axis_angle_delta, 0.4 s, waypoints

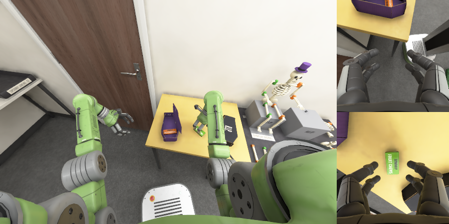R 443 -282 886, 0 0 -100, 49 -87 0, 63, tips 19 -40 146, 18 40 147, -18 40 147, -18 -39 146. L 493 172 919, -13 -56 -82, -99 16 5, 62, tips 18 39 146, 18 -39 147, -18 -39 147, -18 39 147. Base. Camera 108 -12 1512, 61 -10 -79, -16 -99 0

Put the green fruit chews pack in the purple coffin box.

right position: -0.1 0.2 -4.9; rotation: -0.01 0.09 1.00 1.1; gripper: 6.4; thumb: 0.0 0.0 0.0; index: 0.0 0.0 0.0; middle: 0.0 0.0 0.0; ring: 0.0 0.0 0.0
left position: -0.1 0.0 0.1; gripper: 6.1; thumb: 0.0 0.0 0.0; index: 0.0 0.0 0.0; middle: 0.0 0.0 0.1; ring: 0.0 0.0 0.0
base: 0.0 0.0 0.0
